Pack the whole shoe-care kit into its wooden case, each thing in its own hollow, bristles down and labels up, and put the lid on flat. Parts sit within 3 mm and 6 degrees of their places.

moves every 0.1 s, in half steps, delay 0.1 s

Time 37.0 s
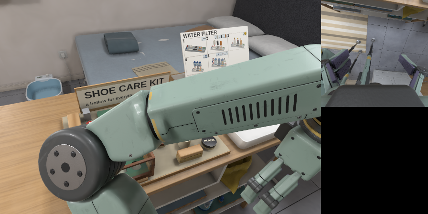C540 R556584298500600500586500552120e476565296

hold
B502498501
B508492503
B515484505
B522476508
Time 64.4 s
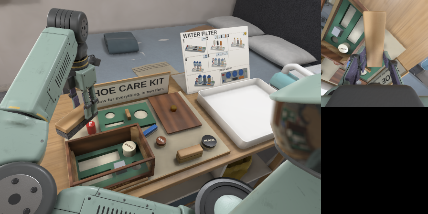C540 R447606368495600500412495547043e454575284

R532498468498538501500
R532498468499538502500
R533502470501538502500
R534506467501538502500e504504463
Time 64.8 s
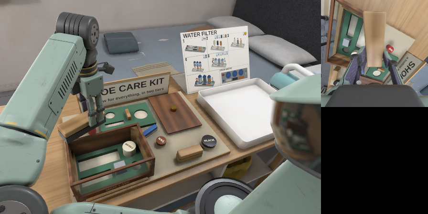C540 R456606361493600503431494572043e453578276

R532512468500536500500e507498460
R532520468500538500500e504508462
R530540473500534500500e495528468
R525566478500528500500e491540469
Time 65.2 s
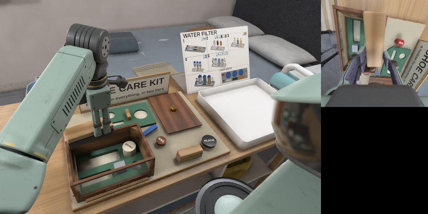C540 R462610354493600505453493588043e453581268

R516584485500518500500e501522466
R507584494500508500500e502514472
R501572498e498518486
R500552500
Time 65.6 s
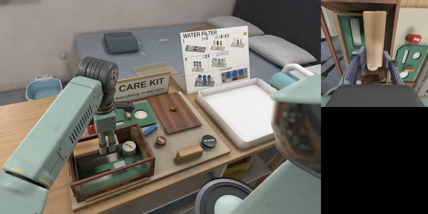C540 R464626353494600505460493591043e453584263

R500532500
R500514500
hold
R500500500
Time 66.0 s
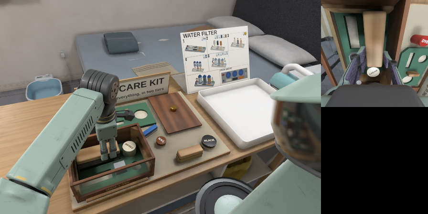C540 R464632352494600505460493591043e452588262

R500500500
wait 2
R500502500
R500506500501500502500
R500510500
R501508498
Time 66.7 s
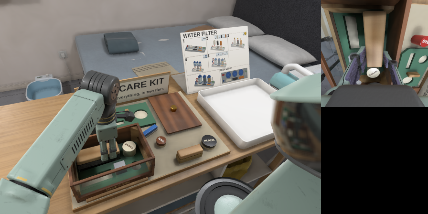C540 R464633352493600506460492591043e452588262

R503506497
hold
R502504499
R500508500499500498500
